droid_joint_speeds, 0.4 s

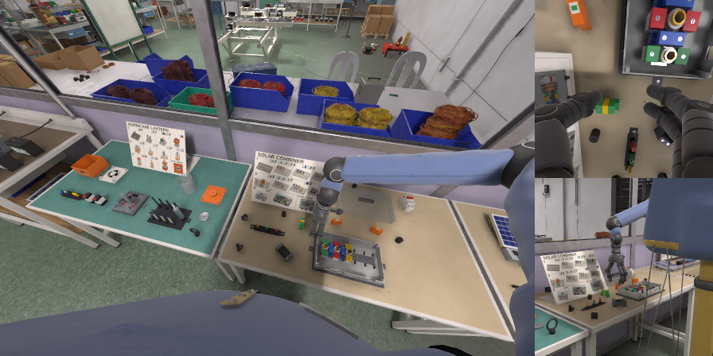R joints 81 33 -111 119 -71 -19 -7, 554 -113 104, -1 0 -100, -100 -1 1, 65, tips 0 -45 176, 15 43 178, -15 43 178. Torso joints 844. Base. Camera 132 13 905, 62 16 -77, 24 -97 0

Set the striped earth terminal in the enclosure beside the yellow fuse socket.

[0.02, -0.22, 0.04, -0.24, 0.00, 0.11, 0.00, 0.57, 0.000, 0.000, 0.000, 0.000, 0.000, 0.000, 0.000, 0.000, 0.000, -0.001, 0.000, 0.000, 0.000]
